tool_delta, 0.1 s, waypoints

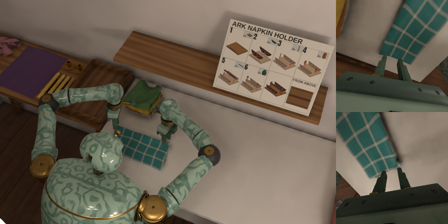R 1 1579 1091, -5 99 -12, 55 13 83, 30. L -246 1577 1180, -2 99 -13, -10 -14 -99, 30. Base. Camera 1648, 0 78 62, 100 -1 0

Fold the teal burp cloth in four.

R498487498498502518500 L499511498500501484500 B500500500
